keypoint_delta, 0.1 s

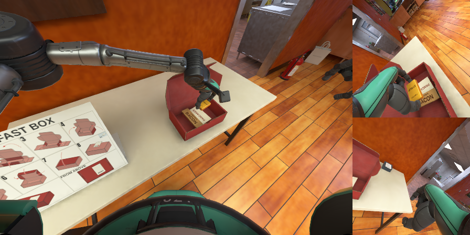R 467 216 287, -2 95 31, -10 -31 95, 32, tips 15 15 125, 15 79 125, 6 44 74, -10 40 66, -22 39 60. L 115 349 350, -10 99 10, -79 -1 -62, 33, tips 16 -13 124, 15 -77 125, 6 -45 63, -10 -42 56, -22 -41 51. Base. Head 0 48. Camera 1347, 0 79 62, 100 0 0

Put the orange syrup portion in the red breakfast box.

R500500500500499504500502496t500500500i500500500m500500500r500500500l500500500 L508544515514501508491500488t501480497i502519496m500500500r500500500l501501500 B500500500
